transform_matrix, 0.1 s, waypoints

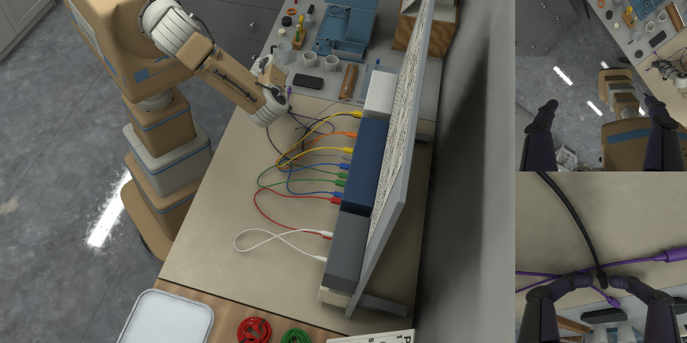R 380 -224 -2, 38 4 -92, -12 99 -1, 20, tips 0 -19 128, 0 18 128. L 357 199 557, 0 0 -100, 0 -100 0, 126, tips 0 75 146, 0 -74 147. Base. Camera -298 -1099 1177, 31 48 -82, 82 -57 -3
right matrix: -0.918 -0.116 0.380 0.380 -0.111 0.993 0.037 -0.224 -0.381 -0.008 -0.924 -0.002; gripper: 0.020; thumb: 0.000 -0.019 0.128; index: 0.000 0.018 0.128
left matrix: 1.000 0.000 -0.002 0.357 0.000 -1.000 0.000 0.199 -0.002 0.000 -1.000 0.557; gripper: 0.126; thumb: 0.000 0.075 0.146; index: 0.000 -0.074 0.147
base: 0.000 0.000 0.000

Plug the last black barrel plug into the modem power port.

right matrix: -0.916 -0.119 0.383 0.378 -0.110 0.993 0.044 -0.224 -0.386 -0.002 -0.923 -0.009; gripper: 0.014; thumb: 0.000 -0.017 0.130; index: 0.000 0.014 0.131
left matrix: 1.000 0.001 -0.002 0.358 0.001 -1.000 0.000 0.198 -0.002 0.000 -1.000 0.557
